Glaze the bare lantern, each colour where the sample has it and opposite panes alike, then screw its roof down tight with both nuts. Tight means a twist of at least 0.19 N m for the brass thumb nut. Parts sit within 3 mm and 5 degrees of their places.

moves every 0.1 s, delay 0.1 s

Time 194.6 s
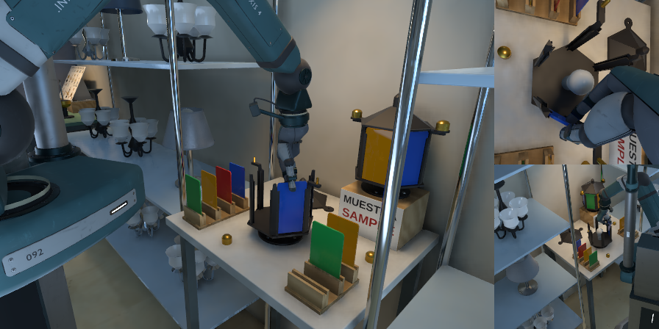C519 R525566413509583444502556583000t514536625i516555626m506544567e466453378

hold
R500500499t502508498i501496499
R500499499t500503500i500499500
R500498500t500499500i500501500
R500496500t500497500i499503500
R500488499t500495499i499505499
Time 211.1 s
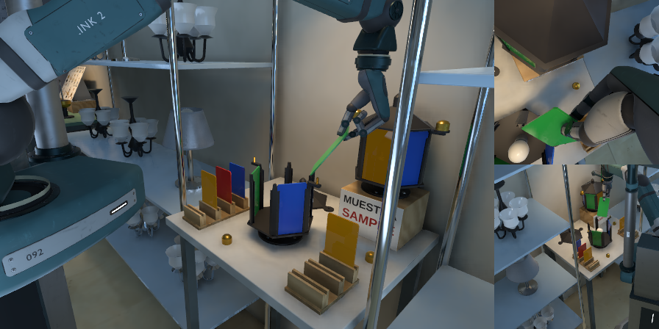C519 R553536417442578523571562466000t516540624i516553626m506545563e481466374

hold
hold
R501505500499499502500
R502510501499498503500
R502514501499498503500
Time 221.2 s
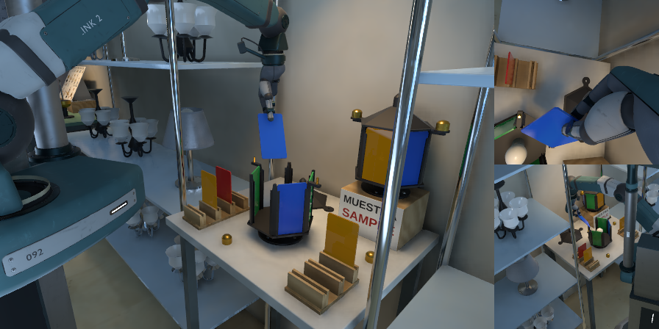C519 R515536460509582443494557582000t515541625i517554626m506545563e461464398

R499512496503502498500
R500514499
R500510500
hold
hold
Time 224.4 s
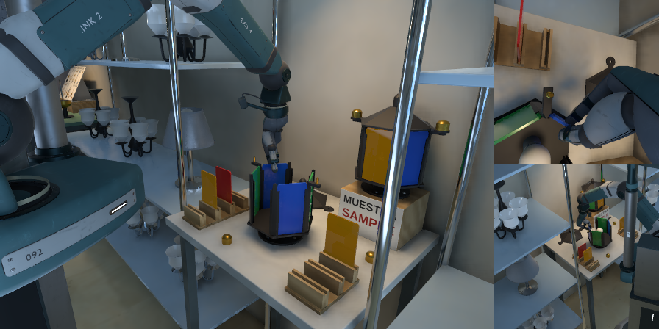C519 R518567446510584446498555584000t515533626i516553626m506544567e464463394

R499499500t501503500i500499500
R499498500500501500500t500499500i500501500
R500496499t500498499i499504500
R501487499500500500500t500496499i499505500
R501476498500501500500t501490498i499514499m500500503
R506465489502507499500t501496499i499511499m500501503
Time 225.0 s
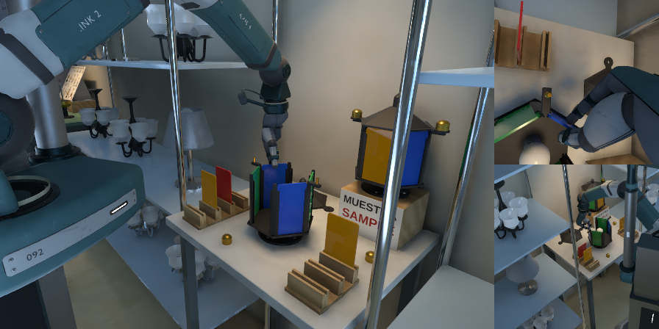C519 R518563446510584446499554584006t514529625i516557626m506544567e464462393

R512462477504515497500t500500499i499507499m500501503
R521474461508525496500i500501500m500500502
R527488449510532495500t500502500m500500502
R529496443511536494500
R529498443512537494500m500500502
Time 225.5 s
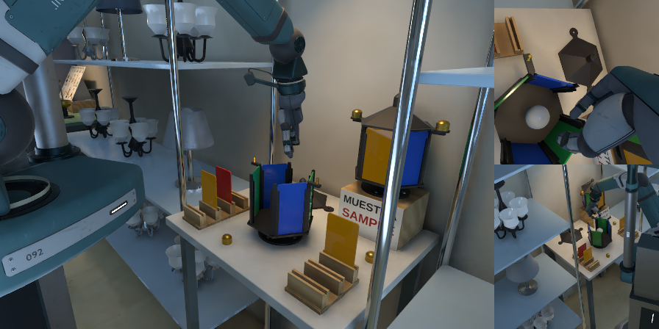C519 R527550429495590456537543583013t515527624i515566625m507545572e461450380

R529498442513537494500
R529499441513536493500
R528500439513535493500m500499501
R527503440513534493500
R523516450512528493500
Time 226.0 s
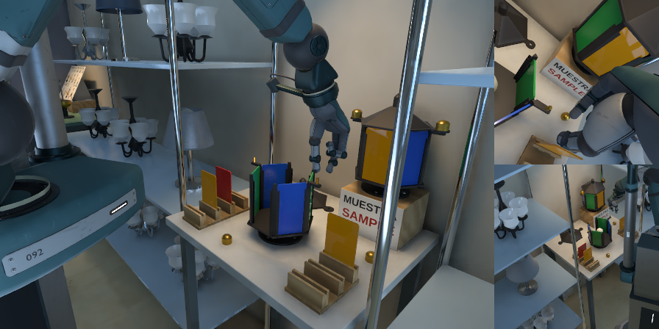C519 R540550400486598487586519547012t515528624i515566625m507544574e458442363

R517530462509521495500
R510534478505511497500
R504528490501504499500
R501516496
R500506498
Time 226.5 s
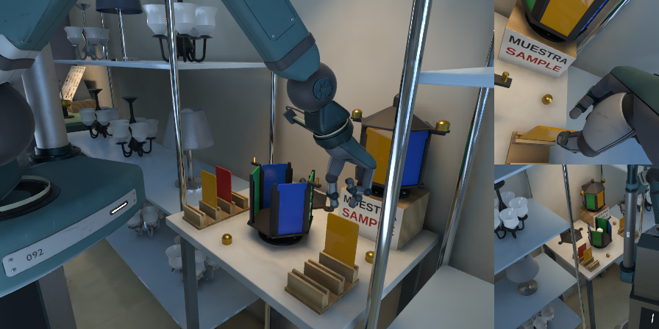C519 R546563387490600501597509524012t515528624i515565625m507543574e465445359

hold
hold
R500510500
R500520500
R501524500500500499500
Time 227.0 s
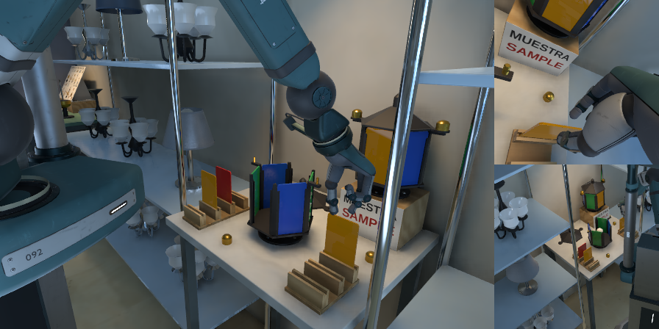C519 R546567387490600500597509524012t515528624i515565625m507543574e466447359

R501521500t500505500i500496500
R500513500
Rt500505500i500496500
Rt500505500i500495500
Rt500505500
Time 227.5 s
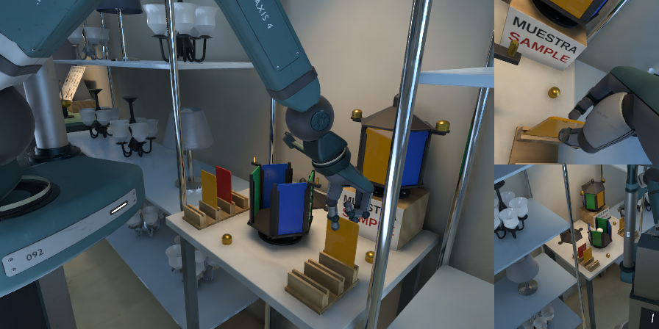C519 R547574387491600501597509524005t515533625i516561625m507543574e471451360

Rt500505500i501495500
Rt500505500i501495500
Rt500505500i501495500
hold
Rt500504498i500496498m500500499
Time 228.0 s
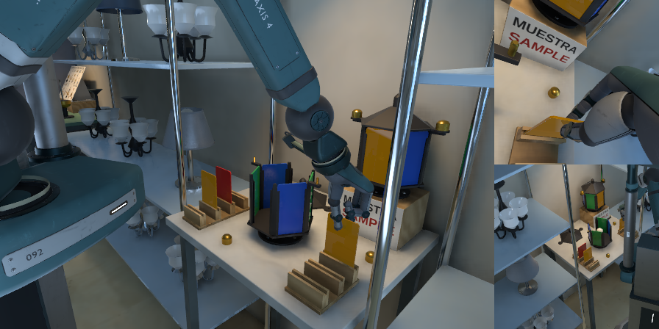C519 R547574387491600501597508524000t515539625i516556626m507543574e471451360

Rm500500497
Rt501506498i501494498
Rm500500497
Rm500500497
hold
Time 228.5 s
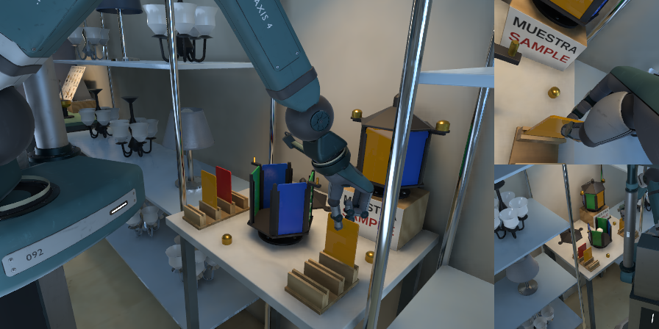C519 R547574387491600501597508524000t515539624i516555626m507544570e471451360

R500498500t501507498i501493498
R500488500t501511497i501490497m500500497
R500476500i501489497
R499466499m500500497
R499459499t502511496m500500497
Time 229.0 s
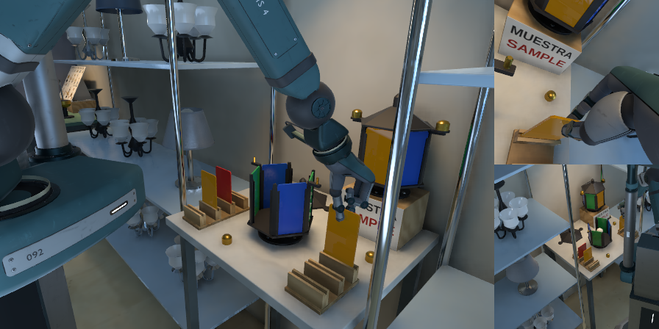C519 R547567387491600501597508524000t514540625i516554626m507544566e468448360

R500449500
R500441500
R500437501t501509497m500501499
R499438506500499500500
R495452525500494500500
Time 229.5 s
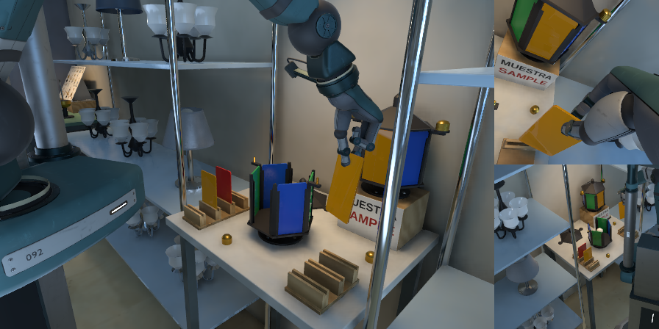C519 R547538387492600501597508524000t516541624i516554626m507544563e453439355

R491471545500490501500
R489488559500488501500
R488499564500487501500
R486504566500487500500
R486505567500488500500
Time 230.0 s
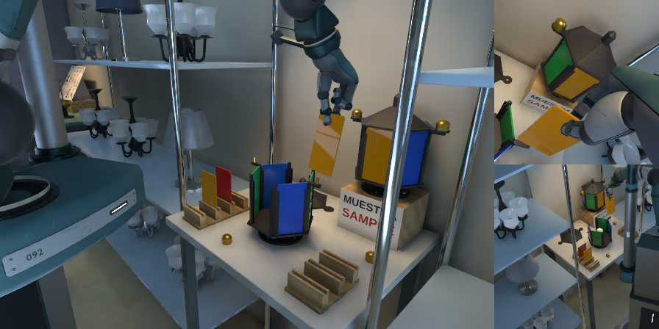C519 R542527413491600498590509542000t516541624i516554626m507545563e449438360

R486505563500489500500
R488506555500491500500
R491508540501493500500
R494510525501496500500
R496507512
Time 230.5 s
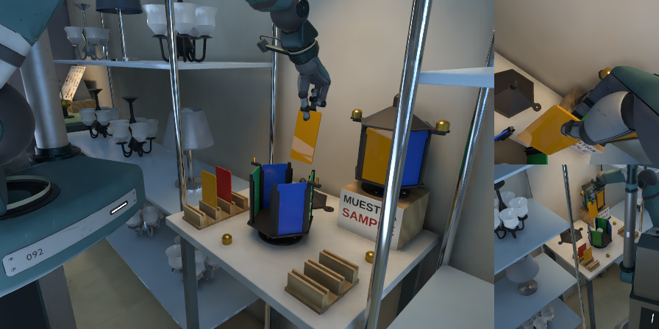C519 R537531439491600496582509557000t516541624i516554626m507545563e454443371

R498503505
hold
hold
hold
hold
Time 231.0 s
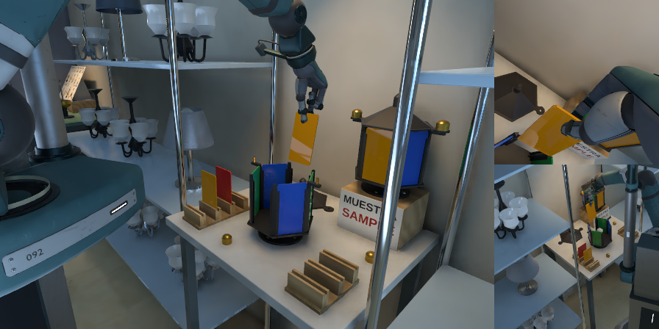C519 R536532442491600497581509558000t516541624i516554626m507545563e455444373

Rt499509497i502489496
hold
hold
R503503502
R506507504
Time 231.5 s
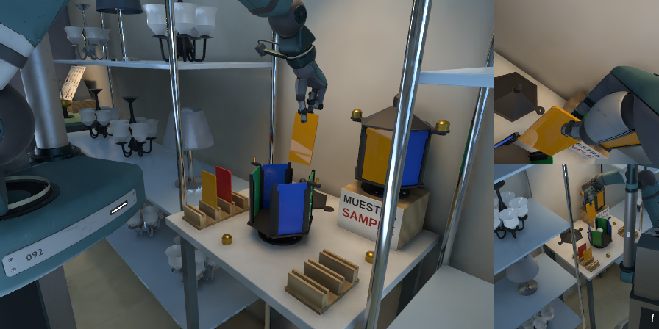C519 R536532442491600497581509558000t515541625i516553626m507545563e455444373

R505512503
R502514501
R500510500
hold
hold
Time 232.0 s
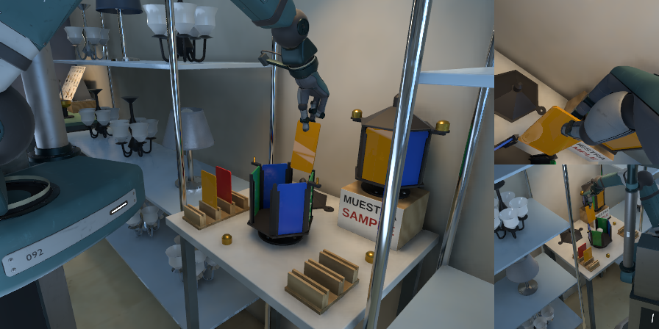C519 R538538443491600497581509558000t515541625i516553626m507545563e458446375

hold
hold
hold
hold
R500500498500501500500
R500502497501502501500
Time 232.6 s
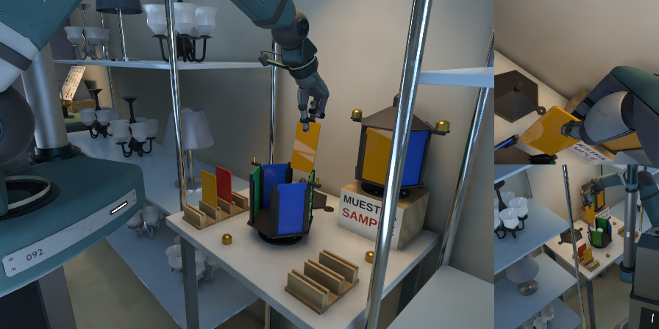C519 R538538443491600497581509557000t515541625i516553626m507545563e458446375

R500505498
R500508499
R500506500500500500500
hold
hold
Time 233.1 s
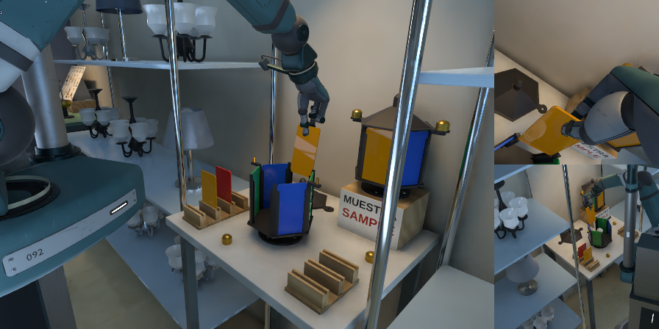C519 R538540442490599498582509556000t515541625i516553626m507545563e458447375

hold
R495505496t500508497i502491496
R491512492t500507498i502492497
R491520493t500506498i501493497
R494527496m500500501
R498535498t499505498i500494498m500500502
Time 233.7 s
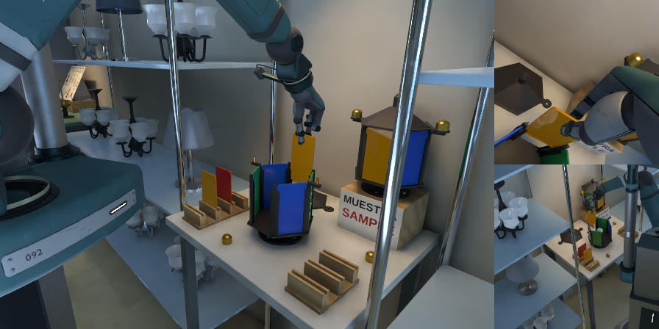C519 R535547440490600498582509556000t516540625i517554626m507545563e458446375

R499538499m500500502
R500533499m500500502
R500526500t500505499m500499502
R500519500
R500514499
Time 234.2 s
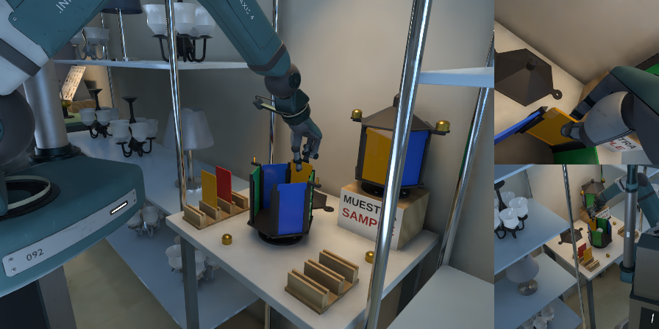C519 R535564440490599498582509556000t515539625i516554626m507544566e464452380

R500508499i501495498m500500501
hold
hold
R500500500t500503499i500498499
R500498499t501500500i500500501
R500498499t500498500i500502500m500500499
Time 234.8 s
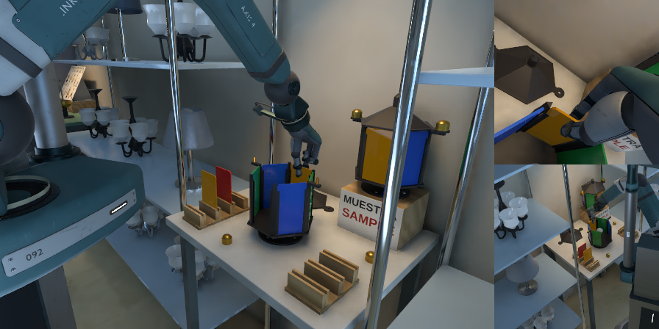C519 R535566440490600498582509556000t515539625i516554625m507544568e465454381

R500496499t500496500i500503500
R500488500t500489499i499509498m500500501
R499479500t500489499i499516498m500500504
R493469501500498500500t500493500i499512498m500500506
R483465503500497500500i499505500m500500502
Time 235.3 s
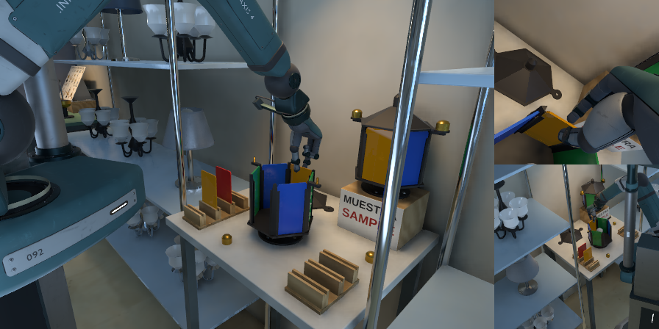C519 R535561439490600498582509556008t515530624i516561625m507544569e463451379

R466475506500494500500i500499501m499500502
R450489508499491500500t500501500m499500502
R444499510499490500500i500498500
R442502511499489500500m500500502
R441504511499488500500
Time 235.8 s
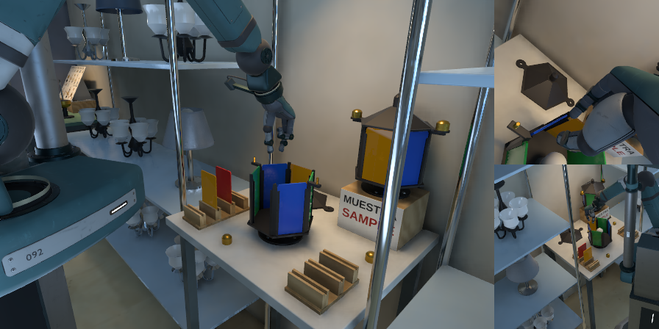C519 R516551442492600496575509566012t515528625i515566626m506543573e450442375

R440504511500488500500
R440504512500488500500
R441505511500487500500
R449514510499489500500
R460524508499491501500
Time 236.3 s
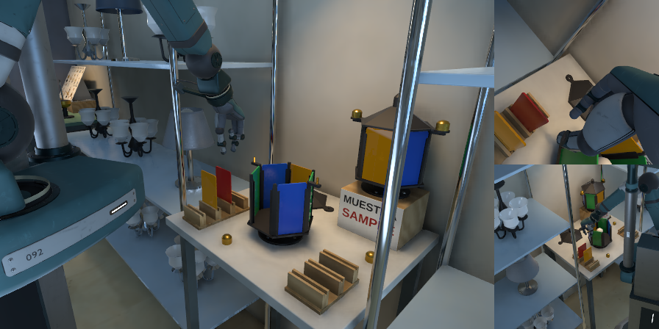C519 R485553447494600494558508581011t515528625i515566626m506543574e438438373

R476527506500495501500
R489522504
R495513501
R497504500500499500500
hold
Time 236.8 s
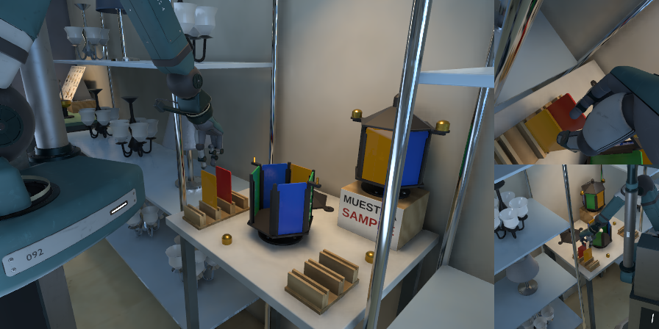C519 R475564450494600493551509585011t515528625i515566626m506543574e438440379

R500500500500500500500
R500502500
R500510501
R500519502
R500522501500501500500
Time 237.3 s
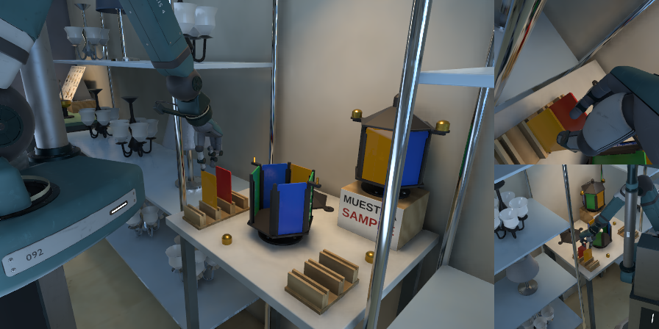C519 R474566450494600493551509586011t515528625i515566626m506543574e439441380

R500521500t500506500i500495500
R500513499
Rt500506500i501494500
Rt500505500i501494500
Rt500505500i501494500
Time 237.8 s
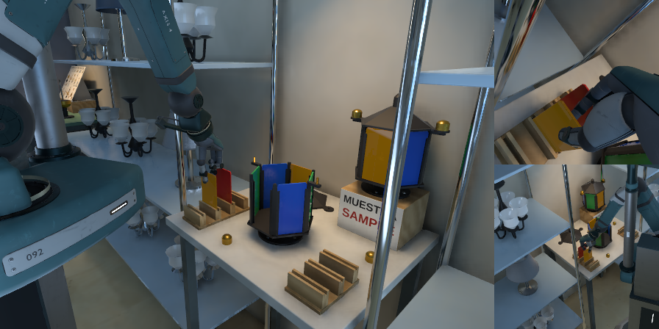C519 R474574450494600493551509585003t515534625i516561626m506543574e442445386

R500500500500500500500t499505500i500494500
Rt499506500i500494500
Rt500502499i500497499
Rt501504498i501496498m500500498
Rm500500497
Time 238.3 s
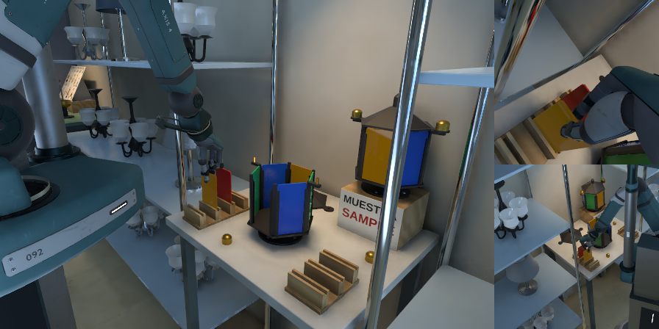C519 R474574450494600493551509585000t515539625i516555626m506543574e442445386

Rt500507498i501494498m500500497
Rm500500497
hold
R500497500t500507498i501492498m500500498
R500488500t501510497i502489497m500500497
R500478500i502488496m500500497
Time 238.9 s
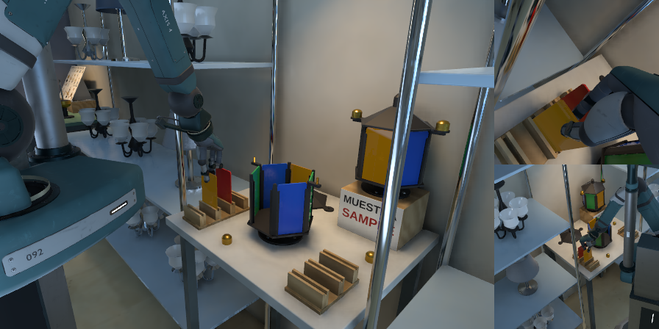C519 R474574450494600493551509585000t515540625i516554626m506544570e442445386

R500469499t500511496m500500497
R500461500m500500497
R500451500
R503446497500501500500t502511497m500501498
R515448487500505501500
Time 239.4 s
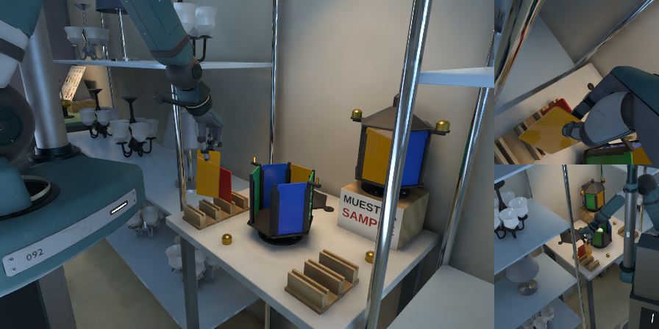C519 R475556450494600493551509585000t514540624i516553626m506544565e435437374

R528455477499509501500
R539467468499512501500
R546475462500514500500
R548479460500515500500
R549481459499515500500
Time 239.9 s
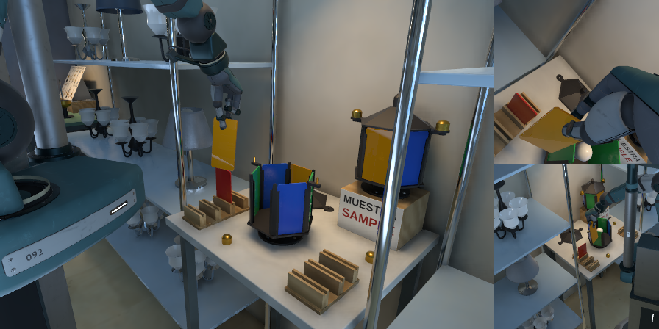C519 R489534438492600495565509575000t514540625i516553626m506545564e430432358

R546486461499514500500
R541493465499512500500t504511496m500500499
R528504475499508499500
R516513486
R508512493
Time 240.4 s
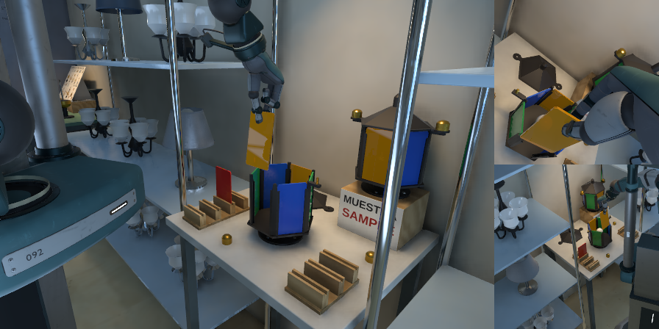C519 R509529421491599496580510559000t514541624i516553626m506545563e431432355

R504505496500501500500
hold
hold
R500500500
hold
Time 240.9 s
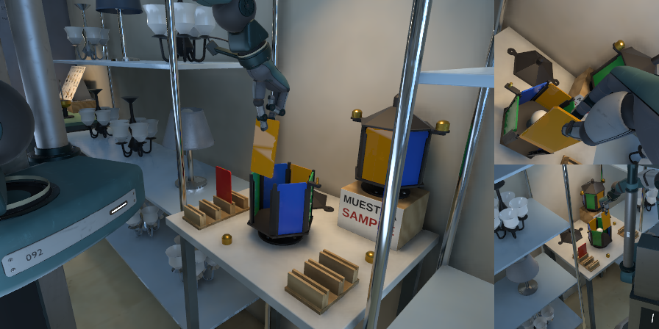C519 R511532419491600496581510557000t515541624i516553626m506545563e433433356

hold
R501504499501501499500
R502508499502502499500
R502512499501502500500
R501514500
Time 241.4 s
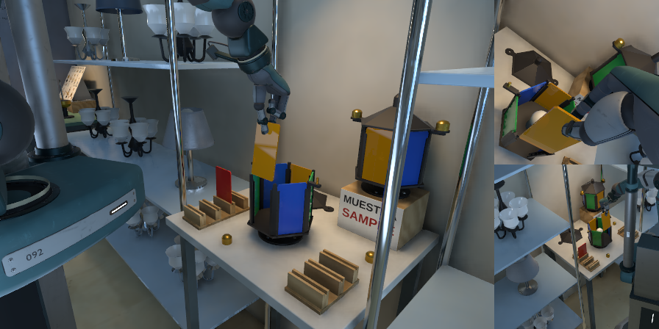C519 R511534419492600498582508556000t515541624i516553626m506545563e434433356

R500510500
hold
hold
hold
hold
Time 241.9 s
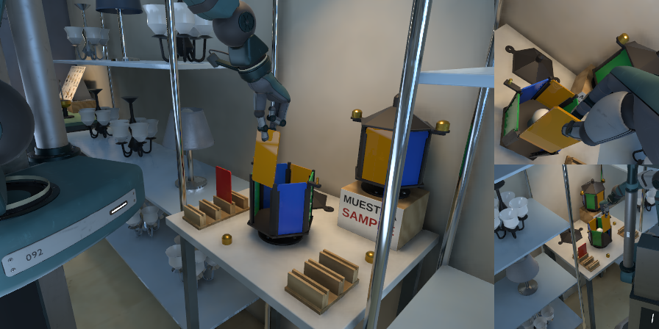C519 R511537419492600498583508556000t515541624i516553626m506545563e436433357

R500500500
hold
hold
R500505500
R500510500
R500508500t505510497i502490497
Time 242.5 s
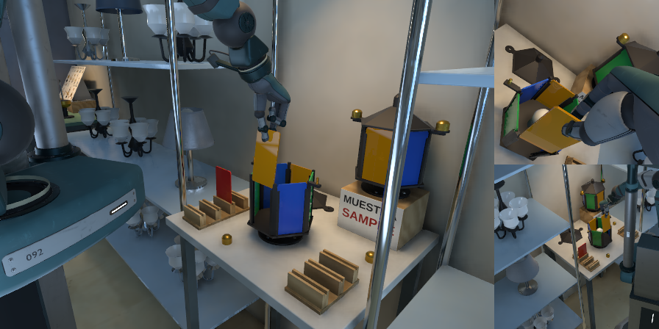C519 R512538419491600498583508556000t515541624i516553626m506545563e436433358

hold
R500499500501500499500
hold
hold
R496505497
